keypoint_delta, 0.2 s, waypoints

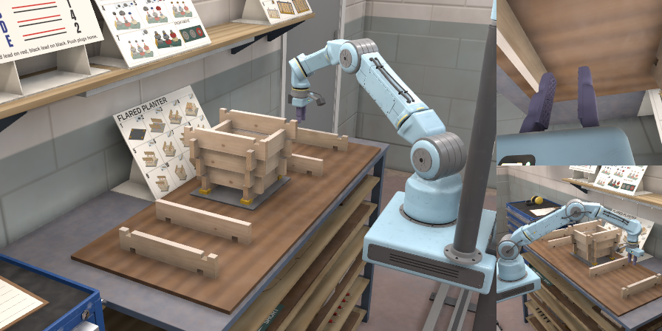R 191 649 1994, 0 100 -1, -48 -1 -88, 27. Base. Camera 795, 0 39 92, 100 0 0

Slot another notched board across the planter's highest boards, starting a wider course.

R523525532500500500500500500 B500500500
